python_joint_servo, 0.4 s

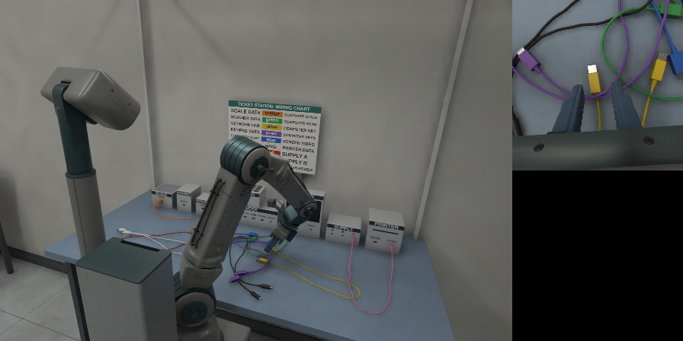R joints 54 17 28 118 22 60 -125, 428 -101 74, 4 48 -87, 100 -9 0, 29. Torso joints 393. Base. Camera -502 -355 701, 89 30 -33, 33 -94 3
arm.servo_j([0.949, 0.289, 0.487, 2.064, 0.386, 1.054, -2.178])
arm.gripper.move(0.029)
torso.move(0.393)
base.move(0.000, 0.000, 0.000)

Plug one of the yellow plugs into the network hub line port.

arm.servo_j([0.960, 0.342, 0.479, 2.069, 0.367, 1.036, -2.239])
